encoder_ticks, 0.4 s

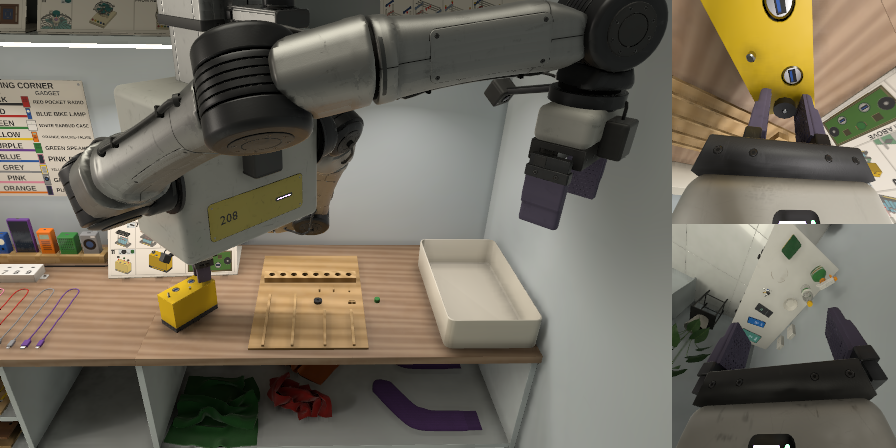R joints 122 0 -104 55 -56 98 -127, 577 33 723, 0 0 -100, 0 100 0, 94. L joints -28 21 -128 84 -34 -87 -150, -387 135 118, 0 0 -100, -96 28 0, 32. Torso joints 586. Base. Camera 735 -486 944, -60 64 -47, 72 69 2
3433,2052,864,2670,1406,3162,600,94,1734,2290,593,3003,1657,1059,336,32,586,0,0,2048

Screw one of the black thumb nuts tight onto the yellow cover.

3433,2052,864,2670,1406,3161,600,94,1649,2340,742,3005,1562,1127,843,32,586,0,0,2048
